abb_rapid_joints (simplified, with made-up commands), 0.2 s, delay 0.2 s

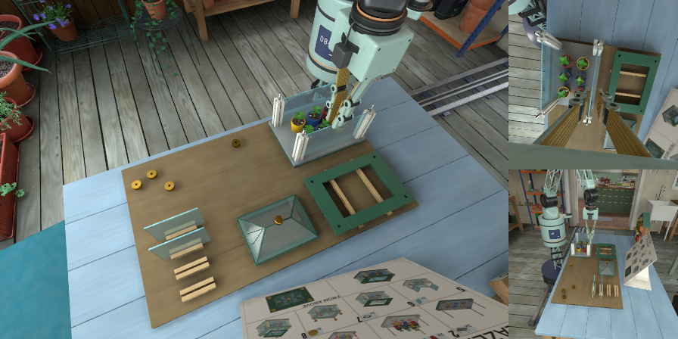R joints -26 30 123 0 26 52, 583 271 180, 1 0 -100, 43 90 1, 16. Torso joints 167. Base. Camera 1056 413 680, -37 -34 -86, -66 75 -1
MoveAbsJ [-26.2,29.7,123.5,-0.3,26.4,51.7], v10, fine, tool0;
g_MoveTo 16.0;
Set_torso [166.9];
Set_base [0.0,0.0,0.0];

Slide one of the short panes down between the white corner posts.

MoveAbsJ [-20.7,32.4,111.4,0.3,36.1,45.7], v400, fine, tool0;
g_MoveTo 19.0;
Set_base [0.1,-0.1,0.0];
